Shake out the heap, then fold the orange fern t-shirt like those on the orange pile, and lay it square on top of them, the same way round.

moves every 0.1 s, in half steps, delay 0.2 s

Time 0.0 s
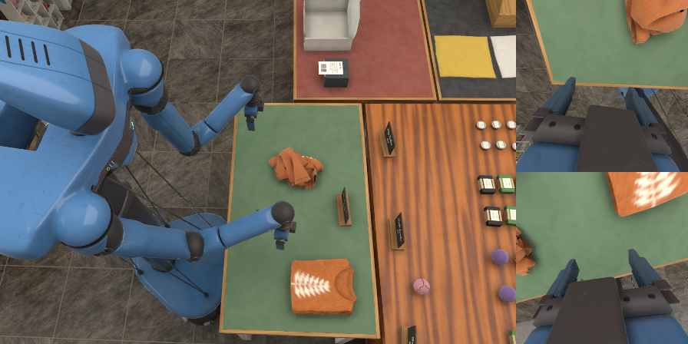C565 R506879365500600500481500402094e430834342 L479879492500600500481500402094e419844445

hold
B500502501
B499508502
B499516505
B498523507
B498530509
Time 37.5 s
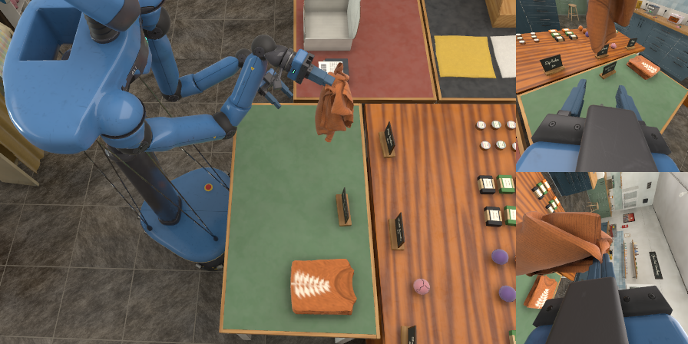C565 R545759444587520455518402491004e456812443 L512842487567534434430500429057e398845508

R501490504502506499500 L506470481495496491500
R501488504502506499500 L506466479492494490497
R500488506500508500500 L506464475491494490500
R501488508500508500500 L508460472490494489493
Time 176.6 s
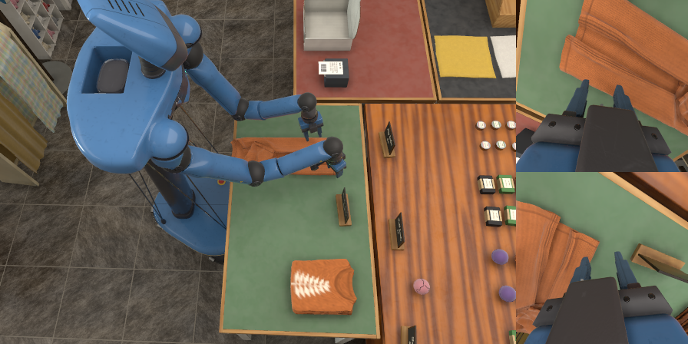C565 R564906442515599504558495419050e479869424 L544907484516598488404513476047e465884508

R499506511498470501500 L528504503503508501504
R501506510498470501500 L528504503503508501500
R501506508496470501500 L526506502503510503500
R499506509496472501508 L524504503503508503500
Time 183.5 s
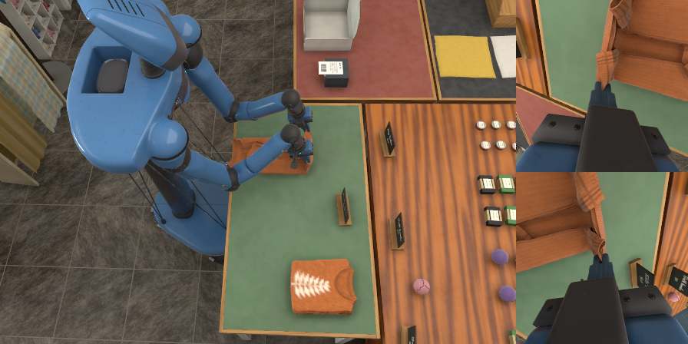C565 R534897451534594500594466496003e454886426 L536897488534594497406534504005e455888509

R485498501 L485498501
hold
L500500500500500500500
hold
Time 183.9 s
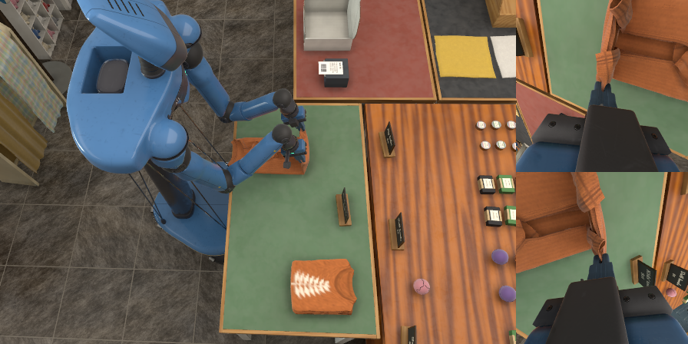C565 R529896451537593500593463496003e449888425 L531896488537593496407537504005e449890510

L500500500
R498500501499500498500
R500500500 L500500500
R502500499 L504500499 B499500500
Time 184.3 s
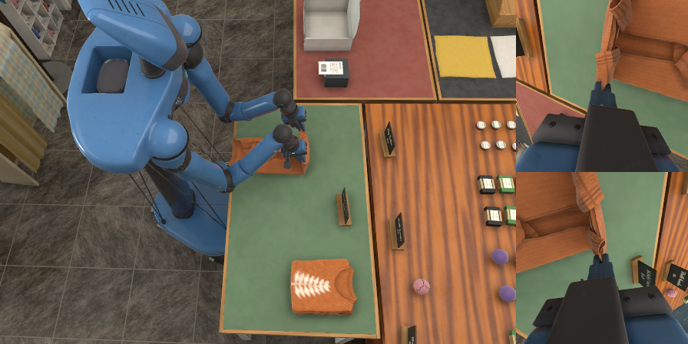C565 R530896451537593500593463496003e449888425 L531896488537593496407537504005e449890510

R506498498 L506500498 B497500500
R508498499 L506500498 B496500500
R508498499 L506498500 B496501500
R508498499 L508498499 B495501500
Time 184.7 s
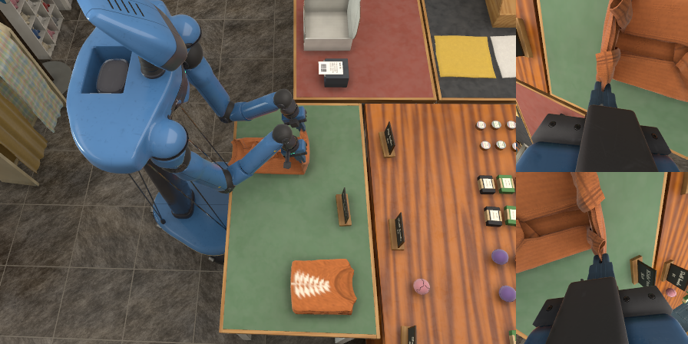C565 R530896451537593500593463496003e448888425 L531896488537593496407537504005e449890510

R512500498 L512500498 B494500500
R514500498 L514498498 B493500500
R516498497 L516498497 B492501500
R516498497 L518500498 B491501500
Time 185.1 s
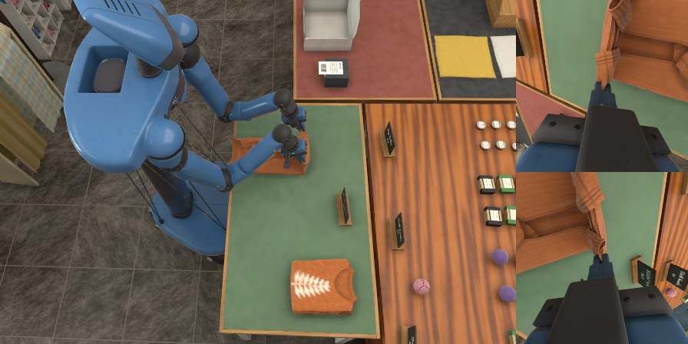C565 R530896451538593500593462496003e448888425 L531896488537593496407537504005e448890510

R518498498 L518498498 B490501500
R520500498 L520498498 B489501500
R522498497 L520500498 B488501500
R522498495 L522498497 B488501500
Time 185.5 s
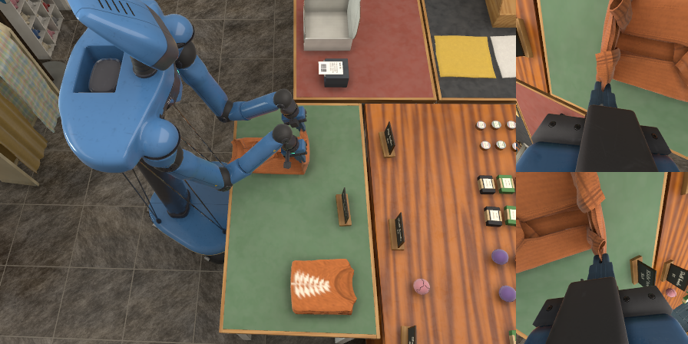C565 R530896451537593500593463496003e446886426 L531896488537593496407537504005e448888509

R523498494 L524498496 B488501500
R526500496 L526500496 B487501500
R528500497 L528500495 B486502500
R528498497 L526498496 B485502500
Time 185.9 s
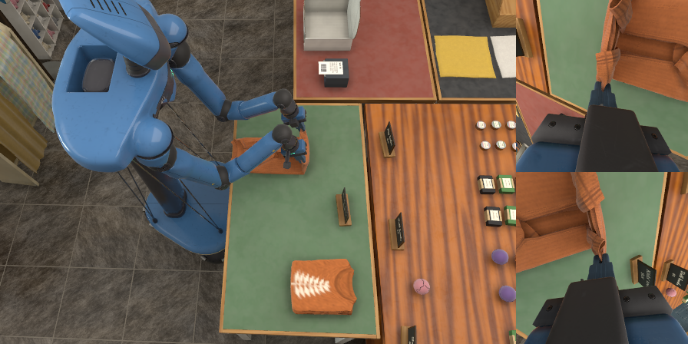C565 R530896451537593500593463496003e445885427 L531896488537593496407537504005e446887509

R526498496 L527498498 B485501500
R528498495 L530498496 B485501500
R530498494 L532498494 B484502500
R532500496 L532500494 B484502500
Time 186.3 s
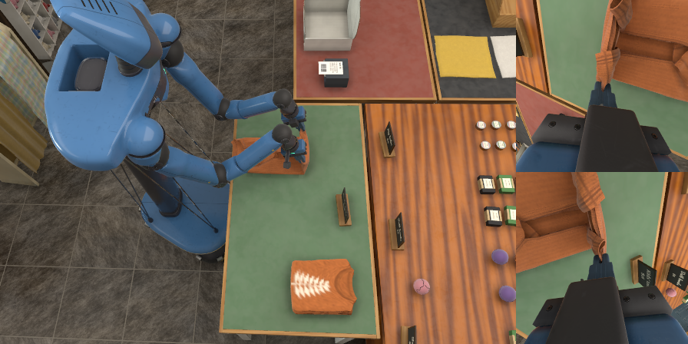C565 R529896451537593500593463496003e442882428 L531896488537593496407537504005e444884509

R532498496 L530500496 B484501500
R530498496 L530498496 B484501500
R530500494 L530498496 B483502501
R532500494 L532498496 B483502500
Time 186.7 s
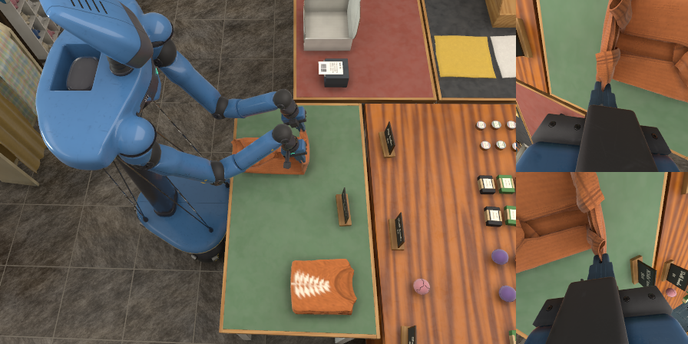C565 R530896451537593500593463496003e440879430 L531896488537593496407537504005e443881509

R532498496 L532498496 B483502500
R532498496 L532498496 B483501500
R532498496 L532498496 B484501500
R530498494 L530500494 B484502500
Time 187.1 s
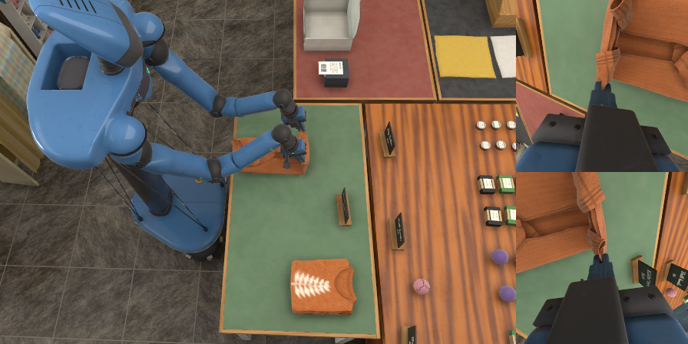C565 R529896451537593500593463496003e438876431 L531896488537593497407537504005e440878509

R532498494 L530500494 B484502500
R530498496 L530498496 B484501500
R528498497 L530498496 B484501500
R530500494 L528498495 B485502500
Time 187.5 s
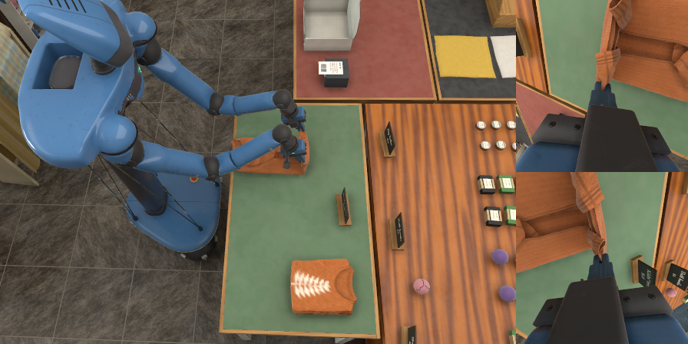C565 R529896451537593500593463496003e436872432 L531896488537593497407537504005e438874509

R528500495 L526498496 B486502500
R527498498 L528498495 B486501500
R526500496 L528500495 B486501500
R525498494 L524498496 B487501500
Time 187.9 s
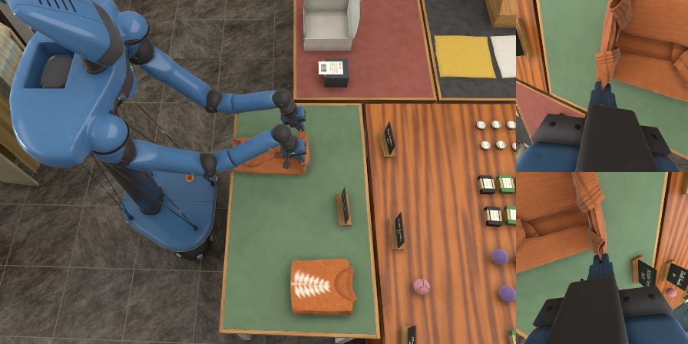C565 R529896451537593500593463496003e434867433 L531896488537593497407537504005e436869509

R523498494 L522498497 B487501500
R522498497 L522500497 B488501501
R520498498 L520500498 B489501500
R520498498 L518500498 B490501500
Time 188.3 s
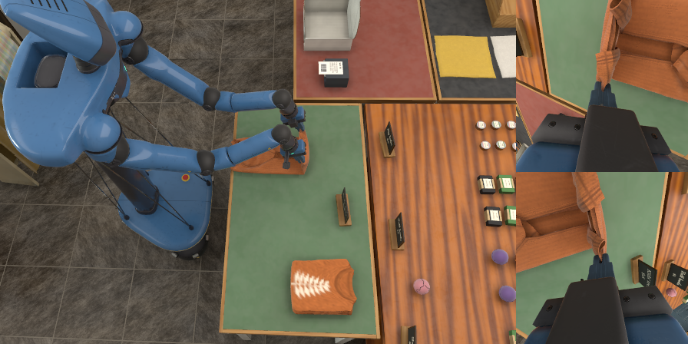C565 R529896451537593500593463496003e432863433 L530896488537593497407537504005e434865509

R518500496 L518500496 B491501500
R516498497 L516498497 B492501500
R514500498 L514498498 B492501500
R512498498 L515498499 B493501500
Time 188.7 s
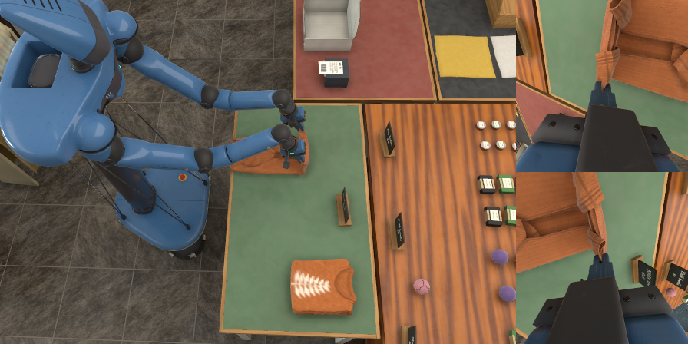C565 R529896451538593500593462496003e431859434 L530896488537593496407537504005e433861509

R510498499 L510498499 B494501500
R508500499 L508498499 B495500500
R508500499 L508500499 B496500500
R506498498 L506500498 B497500500
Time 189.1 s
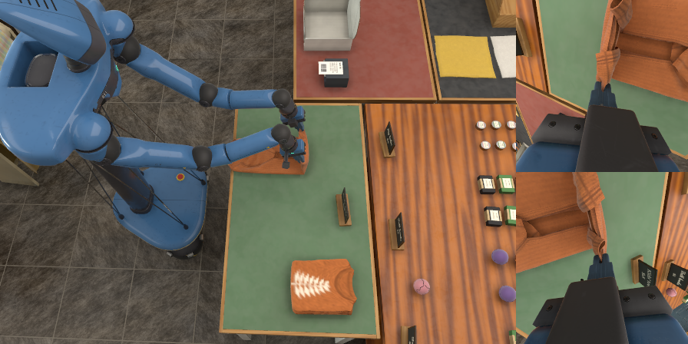C565 R528896451537593500593463496003e430856435 L530896488537593496407537504005e432858509

R504498499 L504500499
hold
hold
hold
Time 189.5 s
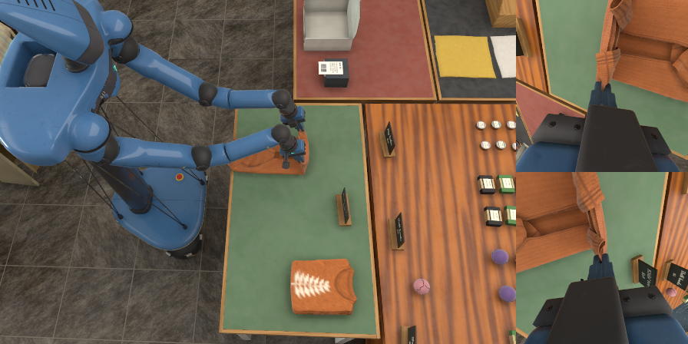C565 R529896451538593500593462496003e429855435 L530896488537593496407537504005e432856509

hold
hold
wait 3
R494488500501500496500 L494488500501500496500
R490474501499500492500 L487476500499500492500
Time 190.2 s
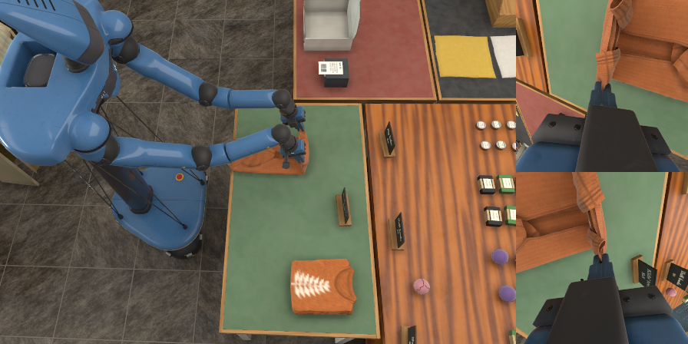C565 R529896451538593500593462496003e429855435 L530896488537593496407537504005e432856509

R484468501499500490500 L484470501499500492500
R482468502499500490500 L482466502499500490500
R479468501501500489500 L479468501500500487500
R477468501500500487500 L477470501500500487500
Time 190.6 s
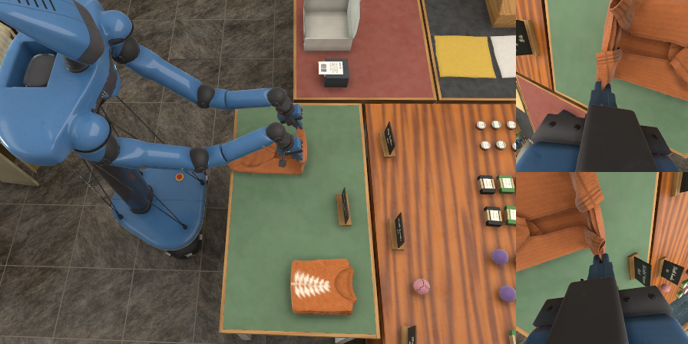C565 R526891451543590500590457496003e426859435 L528891488542590496410543503005e429860510

R473470502500502487500 L475468502500500487500
R471470501499502485500 L471468501500500487500
R466470500499500485500 L465472501500498487500
R461472502500500487500 L461472502500498487500
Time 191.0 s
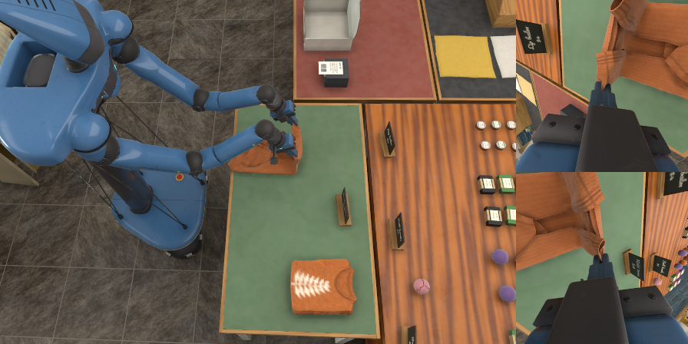C565 R521884451552586500586449496003e420866435 L522884489551586496414551503005e423867510

R456474502498500488500 L457474504500500487500
R453478503498500488500 L454478502500500487500
R451484504500500487500 L450484502498500488500
R450492502500500487500 L448492502499500490500
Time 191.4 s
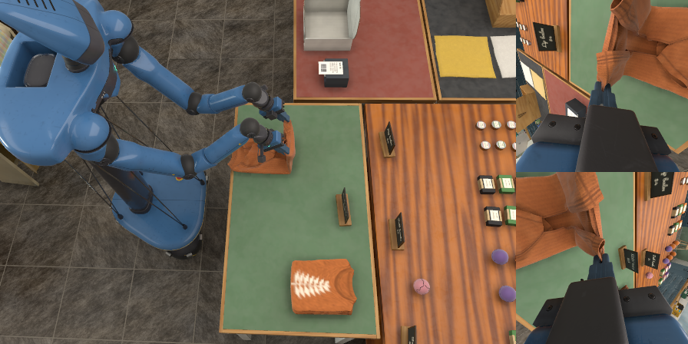C565 R511878452560580499580440496003e413873435 L513878489560580496420560503005e415874511

R446500501499500492500 L446500503499500492500
R444508502498500494500 L444508502500500494500
R444514504498500494500 L444514502500500494500
R444516504500500494500 L444516504501500496500
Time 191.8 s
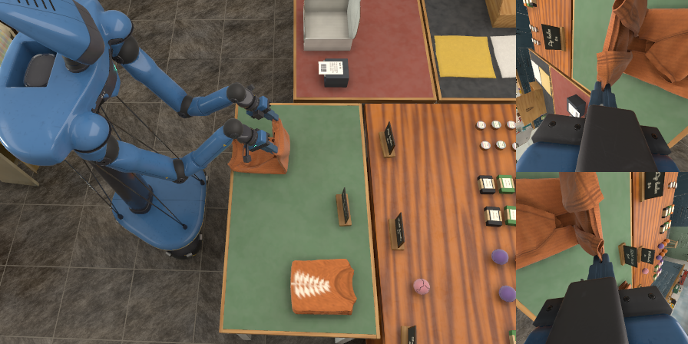C565 R500876452566575499575434496003e402881434 L501877490566575495425566502005e405881512

R444518502501500496500 L444518502501500496500
R446520503501500496500 L446520501501500496500
R448524502 L448524502
R450530502 L450530502
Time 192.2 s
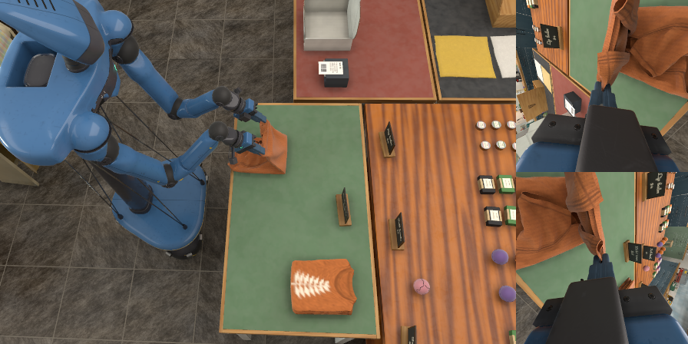C565 R487880453569572499572431497003e390887432 L489880490569572495428569503005e392888515

R453534503 L453534503
R454536502 L454536502
R456538502 L456538502
R458540501 L458540501
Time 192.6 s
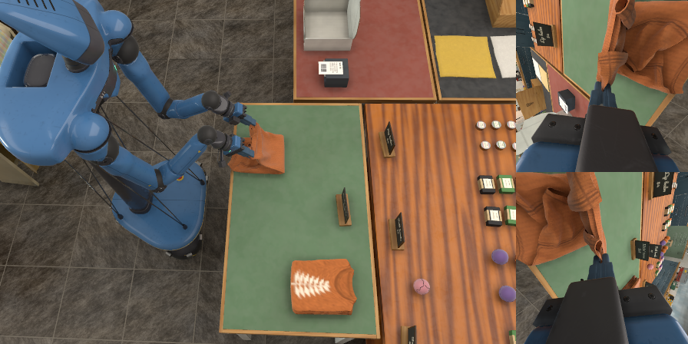C565 R476887453570572499572430496003e377892429 L478887491569572496428569503005e380892518

R463540502 L463540502
R465540501499500503500 L465540503
R467540502 L467540502499500503500
R472540503501500502500 L469542502499500504500
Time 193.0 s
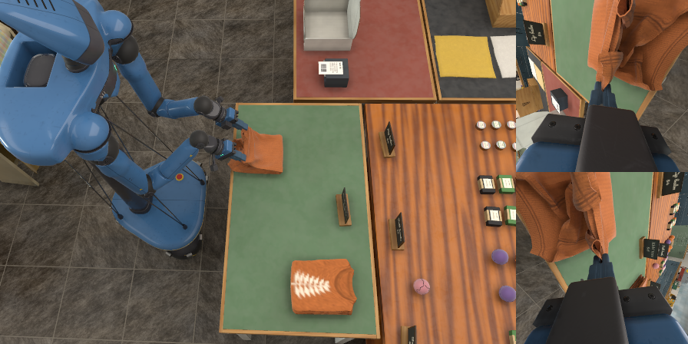C565 R467896453569572499572431496003e365894424 L469896491569572496428569503005e368895523

R473542501501500504500 L473542501
R475540500 L477540499501500502500
R479538501501500502500 L479538501501500504500
R481536500499500503500 L482536502499500504500
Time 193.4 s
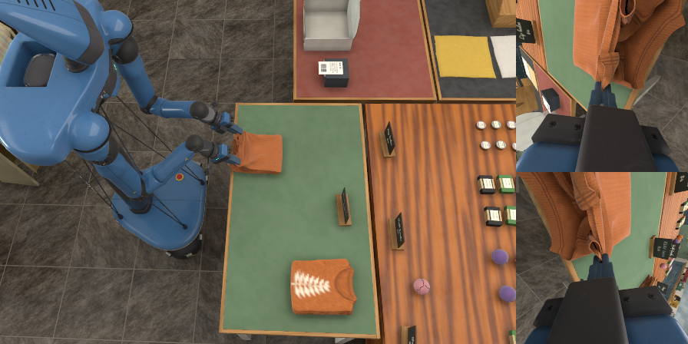C565 R461906454567574499574433496003e357895421 L462906491568573496427568502005e359895528

R485534501499500504500 L484534501499500504500
R487532500 L485532501
R487530500501500504500 L489530499501500504500
R490526501 L492526501
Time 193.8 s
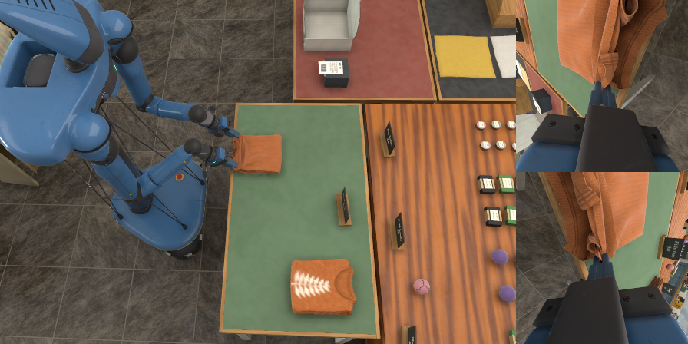C565 R457914454566575499575434497003e352895418 L458914491565575496425566503005e354895530

R496514499 L494514502
hold
L500500500
R500500500
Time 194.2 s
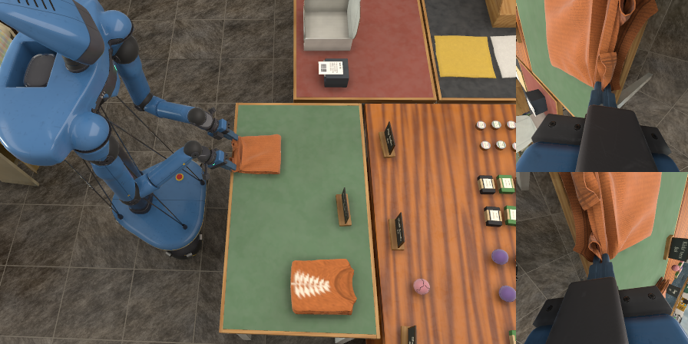C565 R455918454565576499576435496003e350895417 L457918491564576496424564503005e352895531

hold
R500500500500500500520 L500498500500500500519
hold
hold
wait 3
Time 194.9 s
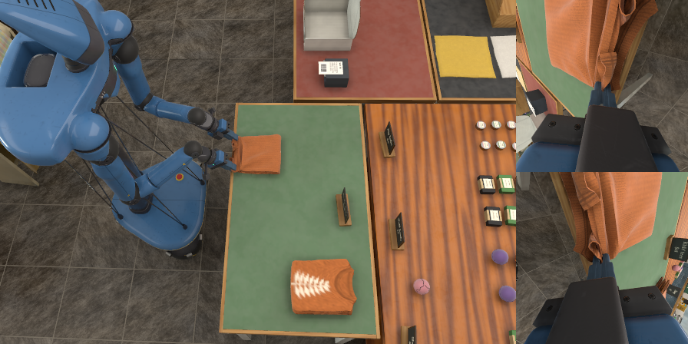C565 R455918454564576499576436496011e350895417 L457918491564576496424564503009e352895531

R498498501
R492498501499500498500 L492498501499500498500
R485496499499500496500 L484496501499500496500
R477494501500500494505 L477496501500500494504
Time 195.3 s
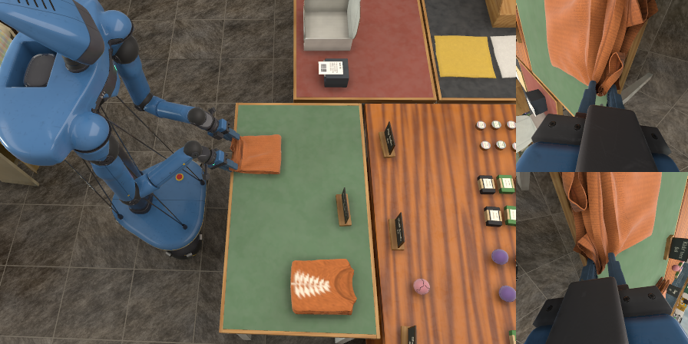C565 R455918454565576499576436496023e350895417 L457918491564576496424564503024e352895531

R473494502500500494511 L475496500500500494511
R473496502499500492500 L472496499499500492500
R473498507499500492518 L473496501499500492518
R473498507499500492500 L473498501499500492500
